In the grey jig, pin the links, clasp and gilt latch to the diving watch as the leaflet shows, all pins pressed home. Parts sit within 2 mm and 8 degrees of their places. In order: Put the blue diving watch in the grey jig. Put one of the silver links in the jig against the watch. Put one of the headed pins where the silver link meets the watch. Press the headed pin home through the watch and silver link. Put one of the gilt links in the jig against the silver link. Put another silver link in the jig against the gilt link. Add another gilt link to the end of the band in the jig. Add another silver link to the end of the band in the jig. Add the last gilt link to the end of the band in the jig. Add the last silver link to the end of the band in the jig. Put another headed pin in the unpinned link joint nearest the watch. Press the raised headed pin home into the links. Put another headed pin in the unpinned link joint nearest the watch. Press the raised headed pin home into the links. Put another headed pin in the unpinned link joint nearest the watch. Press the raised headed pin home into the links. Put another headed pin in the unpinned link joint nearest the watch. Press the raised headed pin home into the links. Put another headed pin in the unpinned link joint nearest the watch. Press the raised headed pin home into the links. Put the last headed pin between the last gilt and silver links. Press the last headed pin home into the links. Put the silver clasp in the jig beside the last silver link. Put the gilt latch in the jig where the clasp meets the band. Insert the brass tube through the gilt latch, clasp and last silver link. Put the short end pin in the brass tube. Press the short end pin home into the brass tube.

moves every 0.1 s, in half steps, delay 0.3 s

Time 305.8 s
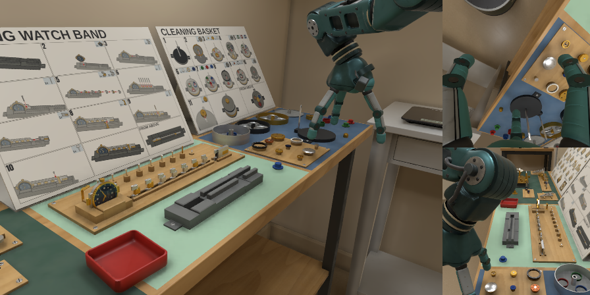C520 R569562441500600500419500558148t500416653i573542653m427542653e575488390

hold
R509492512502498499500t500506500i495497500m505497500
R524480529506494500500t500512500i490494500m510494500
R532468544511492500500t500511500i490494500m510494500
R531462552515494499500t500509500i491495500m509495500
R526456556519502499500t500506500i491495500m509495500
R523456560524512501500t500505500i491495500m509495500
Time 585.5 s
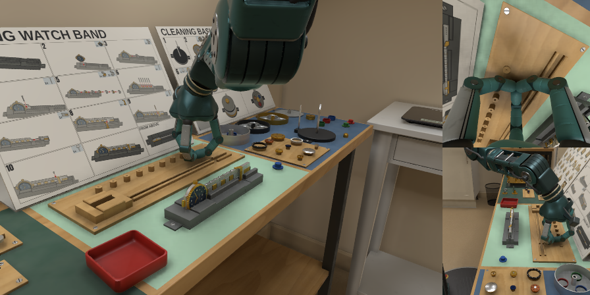C520 R486576423500600500571500430001t500491636i507504636m492505637e507510345

Rm504498497
Ri497498498
Rt500503498m504497496
R500502500500502500500m505497496
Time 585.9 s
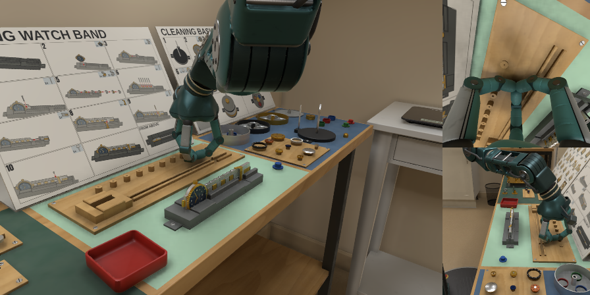C520 R486576421500600500571500430001t500491636i507504636m492505637e508511343

R505502504501508498500
R509500510501514498500
R511498516500518500500
R512498518500522500500m504497497
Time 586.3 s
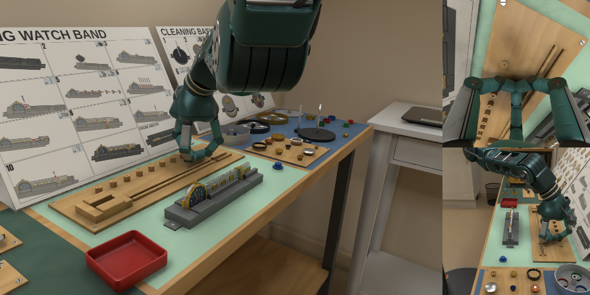C520 R486576421499600500570501429000t500492636i506504636m492505637e508511343

R514498517500524500500t500502499i499499499m503498498
R512498516500526500500
R512500516500526500500
R510502517501524498500
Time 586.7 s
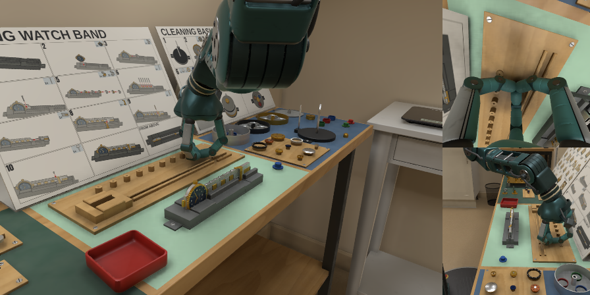C520 R489575425500600500558500418000t500491636i506504636m492505637e508510345

R510502517501520498500
R509504515500516500500
R506504507500510500500
R504504502
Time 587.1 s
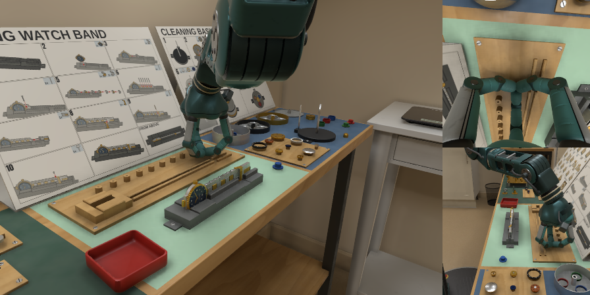C520 R491576428500600500542500409001t500491636i507504636m492505637e507509348

R500504500
hold
R498504499
Rt500501499m503498498
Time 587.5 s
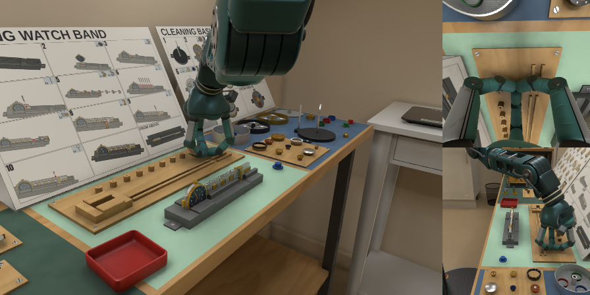C520 R492577429500600500538500408000t500491636i506504636m492505637e507508348

Ri499500500m501499500
Rt500499500i501500500m499500500
Rt500499500i501501500m499501500
Rt500498500i502501500m498501500
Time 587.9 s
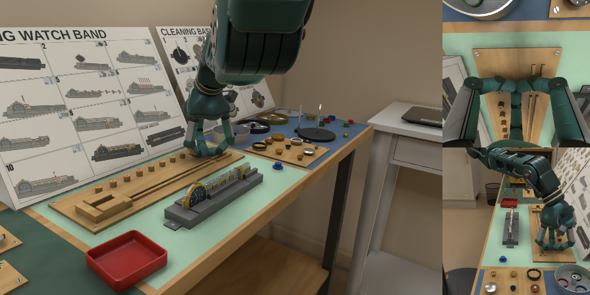C520 R492577429500600500538500408001t500491636i507504636m492505637e507508349

Rt500497500i503502500m498501500
Rm498501500
hold
Ri503502502
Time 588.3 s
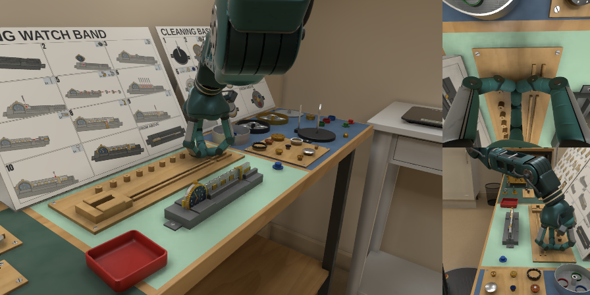C520 R492577429501600500538500408004t500489636i508504635m490506637e507508349

hold
R503502499i503502502
R503496499i503502502
R501490498500498500500
R500482496500480500500
R500478491499462502500i499500500
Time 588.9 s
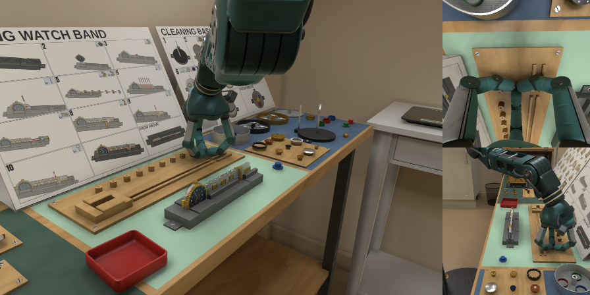C520 R492577429500600500538500408008t500488636i510506635m489506637e507508349

R502480486499452502500
R503484484500454500500
R503492488500470500500
hold
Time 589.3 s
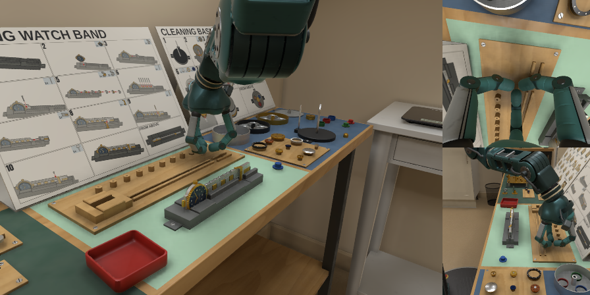C520 R492572427500600500558500419009t500488636i511506636m489506637e509508348

hold
hold
R500500504500490500500
R503500508500480500500
